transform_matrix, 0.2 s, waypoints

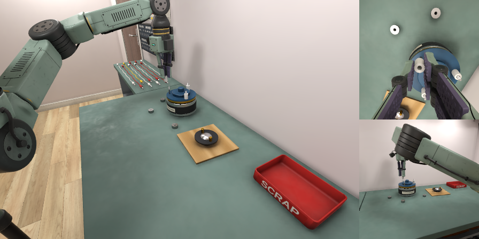R 777 101 174, 0 0 -100, 100 3 0, 14. Base. Camera 319 -465 403, 58 61 -54, 71 -70 -4
matrix: -0.032 0.999 -0.001 0.777 0.999 0.032 -0.003 0.101 -0.003 -0.001 -1.000 0.174; gripper: 0.014
base: 0.000 0.000 0.000

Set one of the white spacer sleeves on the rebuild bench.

matrix: -0.035 0.999 -0.001 0.768 0.999 0.035 -0.002 0.137 -0.002 -0.001 -1.000 0.164; gripper: 0.009
